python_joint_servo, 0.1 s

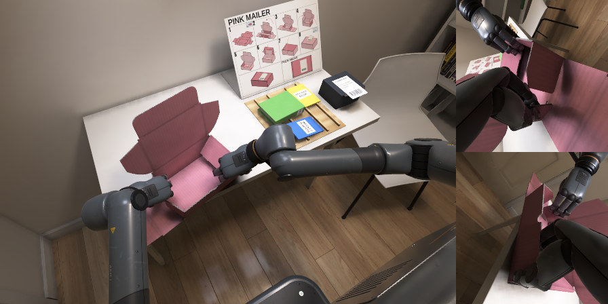R joints 32 34 -58 110 33 -53 -19, 522 25 827, 39 -7 -92, 14 99 -2, 37, tips 27 16 124, 26 69 125, 6 70 125, -13 41 61. L joints 5 37 -8 107 68 -65 -87, 564 244 828, 54 -1 -84, 2 100 0, 0, tips 17 -39 123, 24 -52 123, 6 -53 125, -13 -54 120. Torso joints 659. Base. Camera 167 226 1501, 52 -28 -81, -48 -88 0
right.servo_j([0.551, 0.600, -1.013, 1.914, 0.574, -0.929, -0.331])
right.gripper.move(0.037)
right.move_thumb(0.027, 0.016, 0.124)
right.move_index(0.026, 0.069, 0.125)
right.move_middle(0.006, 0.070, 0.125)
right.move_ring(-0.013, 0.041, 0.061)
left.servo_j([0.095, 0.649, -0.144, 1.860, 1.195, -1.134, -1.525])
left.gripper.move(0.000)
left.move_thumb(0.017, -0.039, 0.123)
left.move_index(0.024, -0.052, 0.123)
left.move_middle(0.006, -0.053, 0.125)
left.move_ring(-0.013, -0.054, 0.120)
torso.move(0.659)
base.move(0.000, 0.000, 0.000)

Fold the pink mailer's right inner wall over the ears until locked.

right.servo_j([0.504, 0.560, -1.044, 1.946, 0.418, -0.984, -0.241])
right.gripper.move(0.022)
right.move_thumb(0.018, 0.027, 0.123)
right.move_index(0.026, 0.066, 0.124)
right.move_middle(0.006, 0.067, 0.124)
left.servo_j([0.101, 0.645, -0.146, 1.836, 1.196, -1.129, -1.531])
left.move_thumb(0.024, -0.066, 0.110)
left.move_index(0.023, -0.039, 0.117)
left.move_middle(0.006, -0.040, 0.118)
left.move_ring(-0.013, -0.050, 0.118)
base.move(0.000, 0.000, 0.001)
